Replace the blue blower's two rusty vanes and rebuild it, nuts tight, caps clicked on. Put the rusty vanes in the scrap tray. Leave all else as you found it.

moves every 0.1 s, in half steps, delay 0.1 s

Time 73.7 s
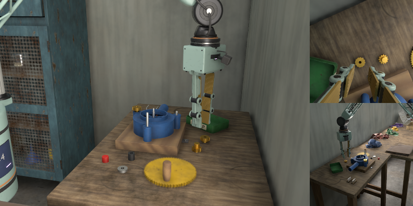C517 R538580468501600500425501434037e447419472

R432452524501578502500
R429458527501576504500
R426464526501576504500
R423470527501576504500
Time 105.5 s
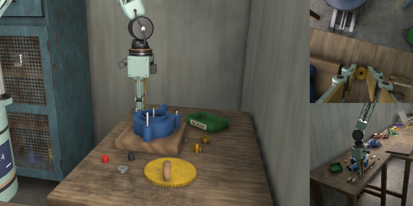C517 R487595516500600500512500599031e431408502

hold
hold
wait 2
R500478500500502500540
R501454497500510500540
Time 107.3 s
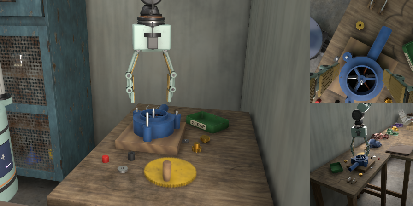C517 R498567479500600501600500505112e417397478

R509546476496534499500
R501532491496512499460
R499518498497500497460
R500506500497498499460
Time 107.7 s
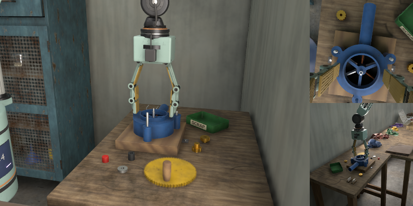C517 R500575473499600501597501477112e424401475

R500500500499500498460
R501500502500500500460
R500500500500500500490
R500500500500500500490
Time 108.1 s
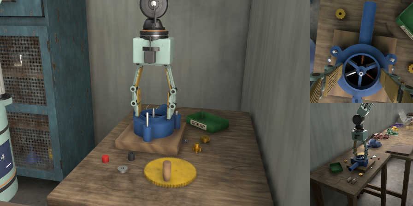C517 R500576473500600500597500477095e424401475

R500500500500500500490
hold
hold
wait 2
R500480500
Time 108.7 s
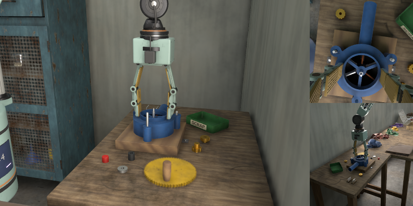C517 R500576473500600500597500477095e424401475

R500460500
R500444500
R500444500
R501440502
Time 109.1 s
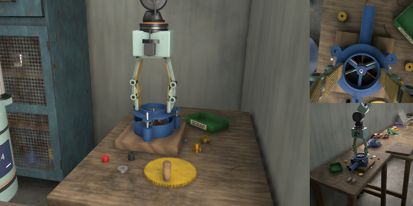C517 R500569473500600500597500477095e420398475

R505442509
R515444533
R527446558
R537458581
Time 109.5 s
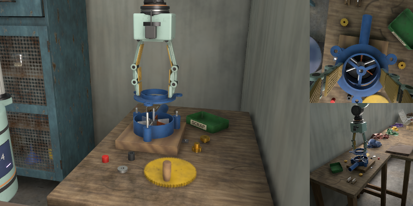C517 R501557476500600500597500477095e413394477

R540472590
R544486595
R544496595
R544508597
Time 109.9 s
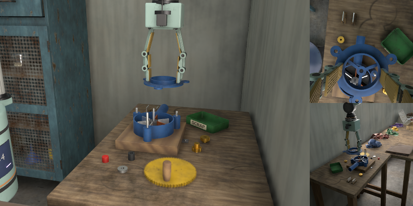C517 R509550494499600498597500477095e415396486

R544518595
R542530591
R541542588
R539556582
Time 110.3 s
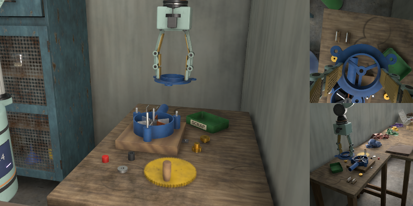C517 R519553515499600498597501477095e424402496

R534568573
R528580560
R522590549
R518598536
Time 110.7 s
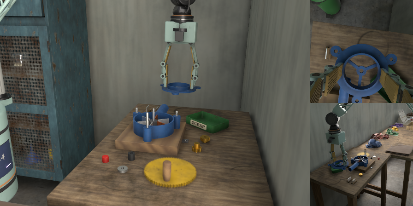C517 R526567531499600499597501477095e436412506

R512600525
R506588513
R504572505
R500548500
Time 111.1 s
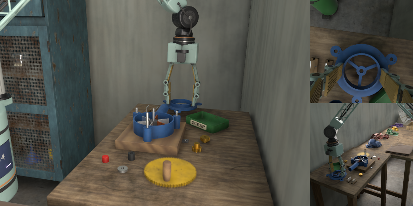C517 R529588537499600499597501477095e447423512

R499530498
hold
R499502498
hold
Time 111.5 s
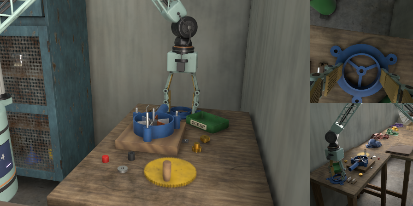C517 R529595537500600500597500477095e450427513

hold
R500504500500500500517
hold
hold
hold
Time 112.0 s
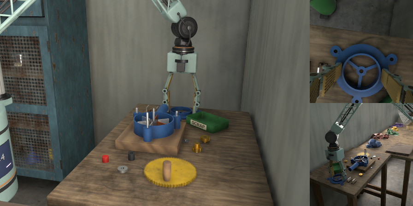C517 R529595537500600500597500477110e450427513

hold
hold
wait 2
R499476498
R496452493500500500460
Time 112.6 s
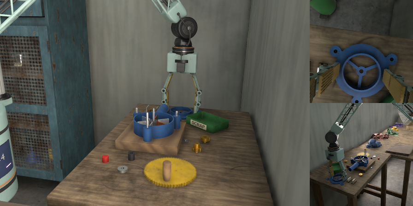C517 R529595537500600500597500477112e450427513

R488428477500500500460
R479424456500500500460
R469426437500500500460
R463438424498500501460
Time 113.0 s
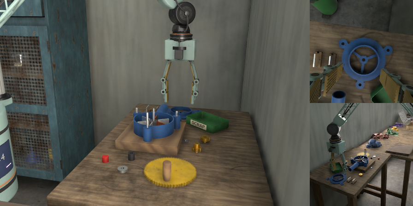C517 R526580530501600500597499477091e442418508

R460450416499500503460
R456458411499500503460
R455470407499500503463
R453478406
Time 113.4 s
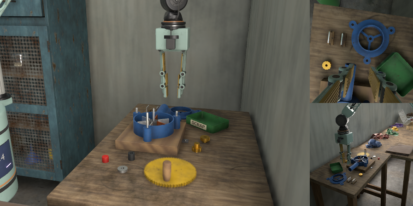C517 R517569512502600501597499477033e431407497

R453488402
R454496404
R456514409
R459530419
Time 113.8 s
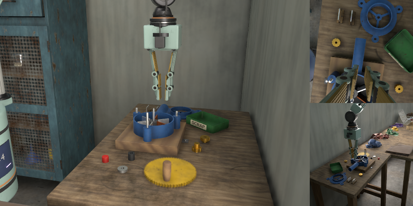C517 R507567492502600501597499477018e423400486

R473542444
R486540471
R494526489
R499510498
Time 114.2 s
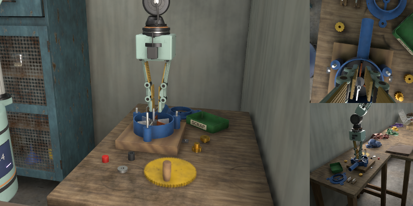C517 R502575482501600501597500477018e424401479

hold
hold
R500518500
R500536500
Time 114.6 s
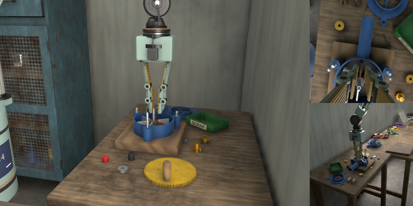C517 R502575482501600500597499478018e425401480

R500540500
R499528498
R500514500500500500500
hold
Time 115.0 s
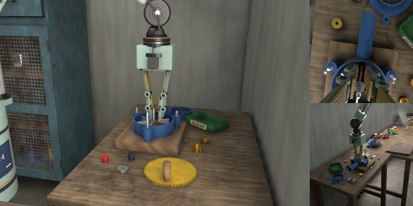C517 R502583482500600500597500478018e430404480

hold
R499500498500500500482
hold
R500500500
hold
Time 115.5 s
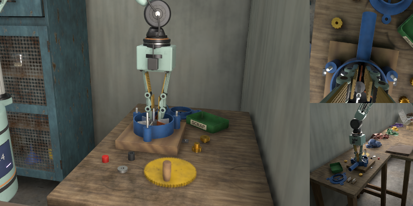C517 R502583482500600500597500478012e430405480

hold
hold
hold
hold
R500480500
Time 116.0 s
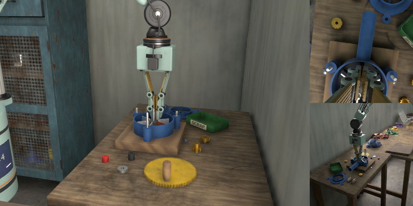C517 R502583482500600500597500478003e430405480

R500458500
R501444502
R508446504
R528456516
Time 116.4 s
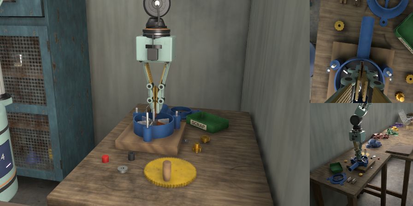C517 R502574482501600500597499478003e425401480

R550470530
R573490543
R586502550
R589512553
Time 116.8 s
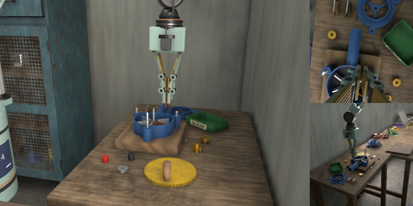C517 R514568489499600499597501477003e427403483

R589518553
R589526553
R588532549
R583540549
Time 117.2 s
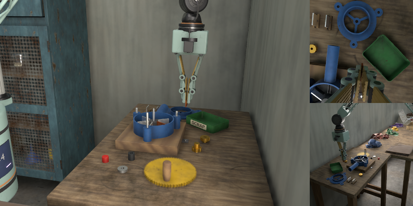C517 R533572500498600499597502477003e441413489

R573544543
R552546531
R531538517
R513522506
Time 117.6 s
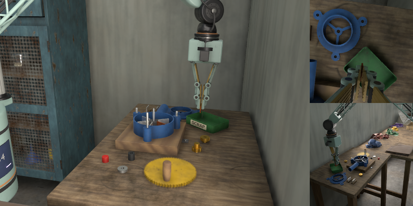C517 R546581508498600499597502477003e453426495

R503508501
hold
hold
R503510501
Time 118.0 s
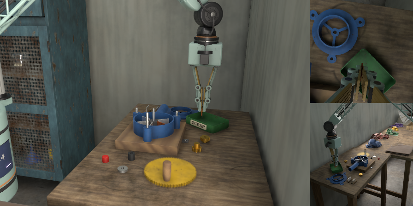C517 R547583509500600500597500478003e454427495

R504524501
R503536501
R500538500
R500532500
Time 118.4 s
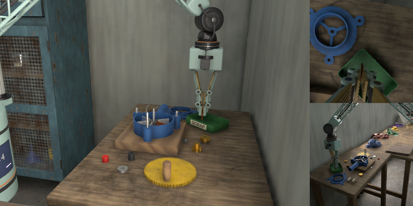C517 R548588509499600500597500478003e457430495

R500520500
R500508500
hold
hold
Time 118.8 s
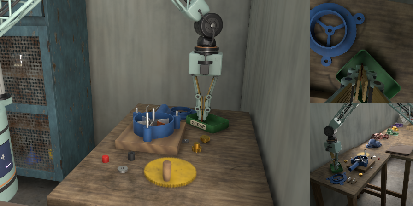C517 R548592509500600500597500477003e458432496

R500502500500500500516
hold
hold
hold
hold
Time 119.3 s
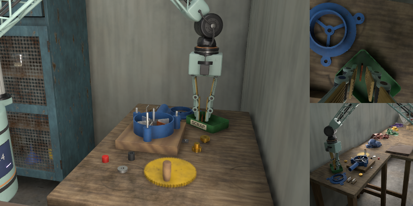C517 R548592509500600500597500477022e459432496

hold
hold
hold
hold
